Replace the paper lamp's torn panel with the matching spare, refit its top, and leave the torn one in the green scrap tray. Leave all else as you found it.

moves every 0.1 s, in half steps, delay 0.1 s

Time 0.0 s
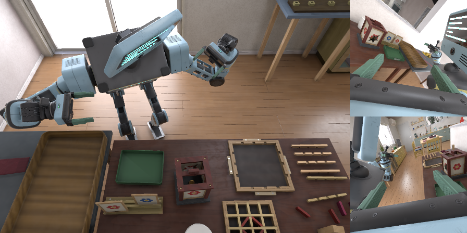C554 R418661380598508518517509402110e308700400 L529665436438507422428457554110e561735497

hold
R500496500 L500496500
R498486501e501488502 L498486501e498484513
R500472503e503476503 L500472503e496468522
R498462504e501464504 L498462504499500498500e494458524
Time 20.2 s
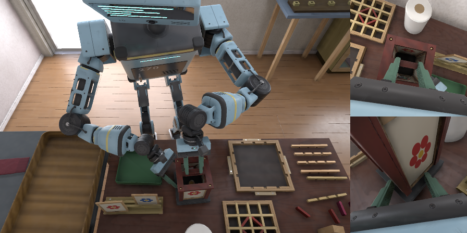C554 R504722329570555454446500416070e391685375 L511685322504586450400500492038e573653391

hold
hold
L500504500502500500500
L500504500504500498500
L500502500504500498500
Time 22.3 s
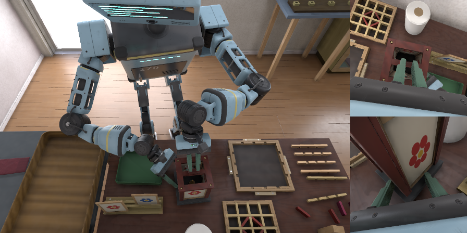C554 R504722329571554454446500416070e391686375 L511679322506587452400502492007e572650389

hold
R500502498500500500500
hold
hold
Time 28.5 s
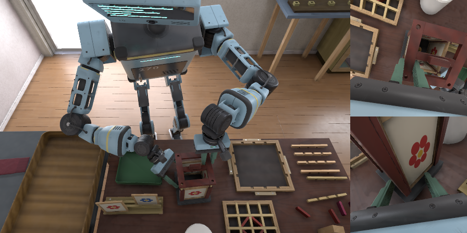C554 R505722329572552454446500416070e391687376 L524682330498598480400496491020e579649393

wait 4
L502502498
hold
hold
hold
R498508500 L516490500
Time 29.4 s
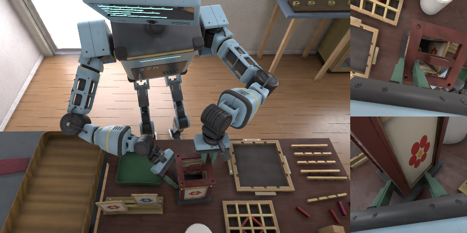C554 R505722329572552454446500416070e391687376 L524682330498598481400496491020e579649393

R496498502 L534480502
R490482505 L563482507502500500500
R483460512 L586492511
R464444524500496504500e457462492 L598496512504500500500
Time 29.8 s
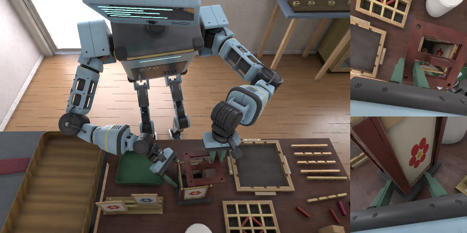C554 R503720330571554454446500416070e390686376 L534680330498598481400497491020e584648395

R451434535503492506470e441444490 L600498512504500498500
R453422533503484510500e446420482 L598498512
R467412528504474516500e463402472 L598498512502500498500
R482408520504468520500 L598498510504500498500
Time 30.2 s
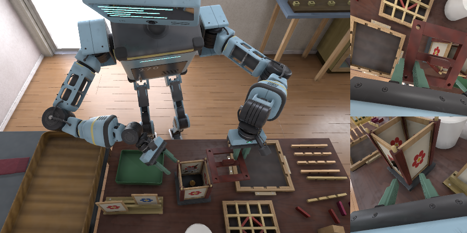C554 R494704336571558461453498412042e380675373 L556679333500599483400498491020e595647404

R492412517506468521500 L589498509
R507424511506468521500 L567498507502500498500
R525436505504466522500 L543498506
R542452498504466522500 L520500502
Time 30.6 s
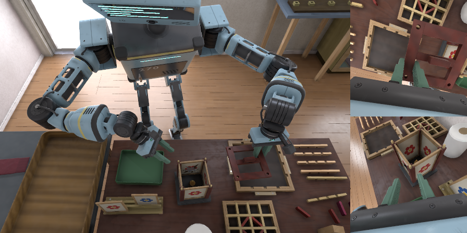C554 R493687339568570480475496403040e379655367 L572679334501599486400500491020e601646411

R557462492506468521500
R571472488506468519500 L500500500
R573480486504470520500
R559488490502478516500
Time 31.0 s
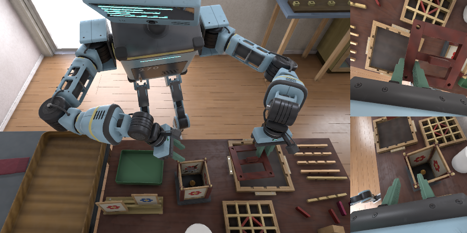C554 R506680337559581498500497400040e397647359 L574679335501599486400500491020e602646411

R539492492501486510500
R518498496500492504500
R506498497
hold
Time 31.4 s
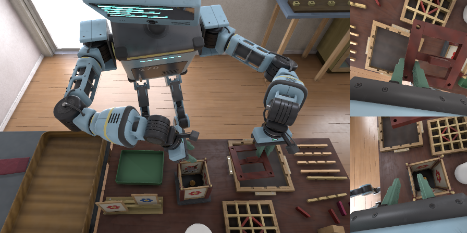C554 R513679336553585504510499401040e411643357 L574679335501599486400500491020e602646411

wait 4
L500498502
hold
L500498500
hold
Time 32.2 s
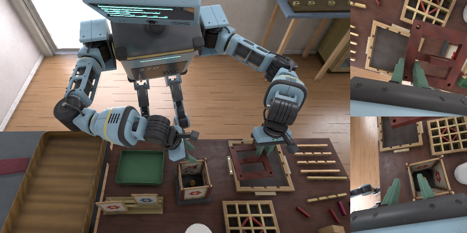C554 R513678336553584504510498401040e411643357 L574678335501599486400500491020e602646412

hold
R502520498500500500496
R506540495
R508552495500498500496
R506552497500498500496
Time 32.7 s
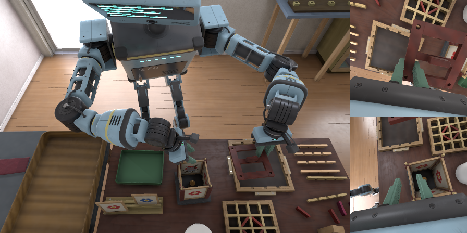C554 R514683335553584504510498401036e412646357 L574678335501599486400500491020e602646412

R504544500500500500496e502516502
R502536500
R500524500
R500516500
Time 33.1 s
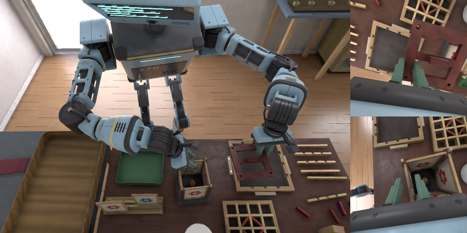C554 R515692335553584504511499401030e413650357 L574678335501599486400500491020e602646412

hold
hold
R500500500500500500496
hold
